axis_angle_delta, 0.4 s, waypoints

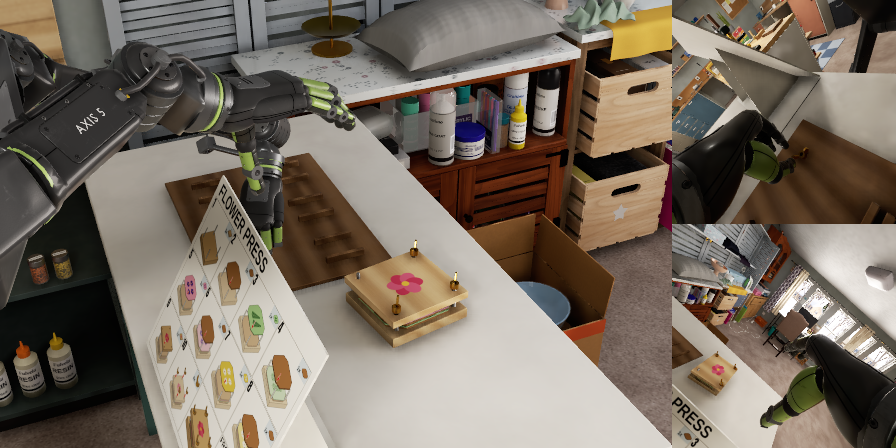R 451 -118 417, 36 21 -91, 78 46 42, 96, tips 15 -12 123, 21 106 124, 4 107 125, -13 107 122, -28 105 102. L 384 207 49, -3 -10 -99, 22 97 -11, 7, tips 15 -30 124, 15 -62 125, 6 -44 74, -10 -40 66, -21 -39 60. Base. Camera 410 -984 870, 8 84 -54, 99 -12 -4

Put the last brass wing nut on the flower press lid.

right position: 0.0 0.0 0.0; thumb: -0.1 0.0 0.0; index: 0.0 0.0 0.0; middle: 0.0 0.0 0.0; ring: 0.0 0.0 0.0; little: -0.1 0.0 0.0
left position: 0.1 0.1 -2.1; gripper: 0.0; thumb: 0.0 -0.1 0.0; index: 0.0 0.0 0.0; middle: 0.0 0.0 0.0; ring: 0.0 -0.1 0.0; little: 0.0 0.0 0.0
base: 0.0 0.0 0.0
